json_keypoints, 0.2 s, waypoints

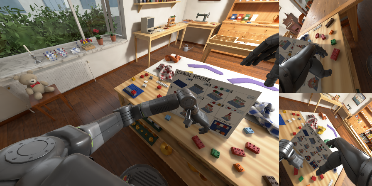R 470 -186 432, 0 0 -100, 99 17 0, 96, tips 15 -12 123, 21 106 124, 4 106 125, -13 107 122, -28 104 102. L 419 -134 88, 0 1 -100, -7 100 1, 54, tips 15 -12 124, 24 -81 126, 6 -81 125, -10 -40 66, -22 -39 59. Base. Head 25 42. Camera 94 33 593, 64 31 -70, 42 -91 -2
{"right": {"points": [470.7, -185.8, 552.3, 413.1, -195.8, 432.5, 527.4, -175.9, 432.1], "thumb": [15.0, -12.0, 123.1], "index": [21.1, 105.6, 124.2], "middle": [4.0, 106.3, 125.3], "ring": [-12.5, 106.7, 121.6], "little": [-28.1, 104.4, 102.2]}, "left": {"points": [419.4, -134.5, 207.7, 416.6, -97.0, 88.0, 422.0, -170.6, 87.5], "thumb": [14.6, -12.1, 124.1], "index": [24.2, -80.5, 125.6], "middle": [6.4, -81.3, 125.5], "ring": [-10.1, -40.5, 65.8], "little": [-21.7, -39.4, 59.3]}, "base": [0.0, 0.0, 0.000], "head": [0.431, 0.733]}

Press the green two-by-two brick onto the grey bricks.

{"right": {"points": [470.7, -185.6, 552.2, 413.1, -195.7, 432.4, 527.4, -175.8, 432.0]}, "left": {"points": [399.8, -186.9, 207.5, 401.8, -149.1, 87.8, 397.6, -223.0, 87.3], "thumb": [14.7, -11.3, 124.5], "index": [24.1, -80.7, 125.7], "middle": [6.3, -80.9, 125.6], "ring": [-10.1, -40.5, 65.2], "little": [-21.3, -39.4, 58.6]}}
